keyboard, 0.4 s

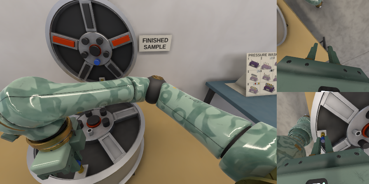R -170 321 130, 1 100 0, -23 0 97, 14. L -503 259 -78, 0 100 -1, -67 0 -74, 35. Base. Head -32 34. Camera 528, 0 56 83, 100 0 0

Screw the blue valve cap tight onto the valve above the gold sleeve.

R> f8 w1 x14
